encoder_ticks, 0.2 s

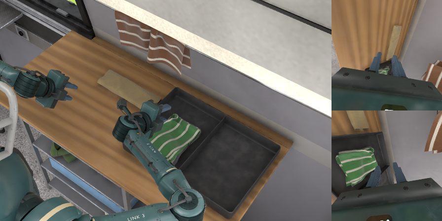R joints 84 39 -91 112 25 -74 -7, 587 -126 174, 86 0 -52, 52 0 86, 35. L joints 114 49 -113 132 55 -72 -1, 468 167 182, 66 0 -75, 75 -4 66, 30. Torso joints 380. Base. Camera -127 -669 1290, 50 38 -78, 60 -80 0
2999,2489,1018,3320,2337,1203,1973,35,3340,2604,763,3545,2678,1225,2033,30,380,0,0,2048

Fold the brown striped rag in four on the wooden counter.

2982,2502,1010,3352,2249,1197,2011,35,3315,2591,754,3561,2548,1206,2103,33,380,0,0,2048
